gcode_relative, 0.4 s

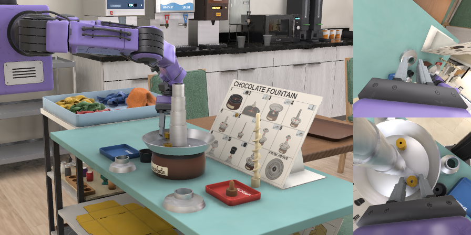R 499 -192 118, -32 -38 -87, -77 64 0, 36. L 684 111 228, 9 -53 -84, 15 -83 54, 26. Base. Camera -310 -1543 537, 51 83 -23, 85 -53 0

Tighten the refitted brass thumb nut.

T1 G91 G1 X-2.4 Y0.1 Z0.5 A-0.1 B-0.3 C46.9 S36.2
